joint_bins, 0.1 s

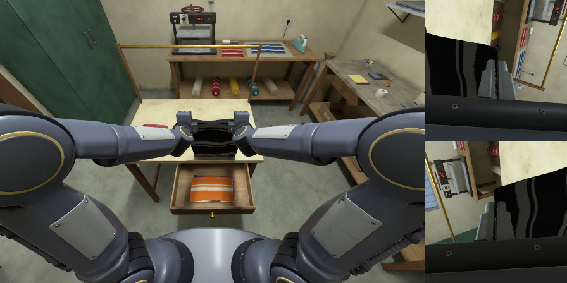R joints -45 22 -23 122 56 -31 -140, 540 -100 1153, 89 0 -45, -45 0 -89, 2. L joints -50 23 -28 122 56 -30 -139, 540 99 1153, 89 0 -45, 45 0 89, 2. Torso joints 590. Base. Head 0 50. Camera 49 0 1600, 64 0 -77, 0 -100 0

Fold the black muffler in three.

128 130 127 127 131 131 125 1 129 130 127 127 131 131 126 0 128 128 128 128 128 128
